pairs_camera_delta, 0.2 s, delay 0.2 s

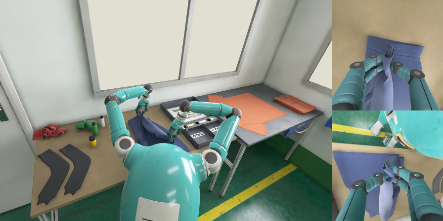R 37 179 1112, -32 86 40, -74 3 -67, 0, tips 0 -5 142, 12 8 145, -12 7 145. L -204 30 1425, -29 81 50, 77 -11 63, 1, tips 0 7 143, 12 -11 146, -12 -11 145. Base. Camera 1727, 8 -83 -55

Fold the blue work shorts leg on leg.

R: position x=+16 y=+1 z=+15 rotation rx=-5.6 ry=-4.7 rz=+7.9 thumb thumb_x=+0 thumb_y=+15 thumb_z=-8 index index_x=+0 index_y=-15 index_z=-6 middle middle_x=+0 middle_y=-14 middle_z=-7 | L: position x=+5 y=+2 z=+7 rotation rx=-4.6 ry=-5.9 rz=+6.5 grip=-1 thumb thumb_x=+0 thumb_y=-16 thumb_z=-9 index index_x=+0 index_y=+16 index_z=-7 middle middle_x=+0 middle_y=+15 middle_z=-7 | base forward=+0 left=+0 turn_left=+0.0
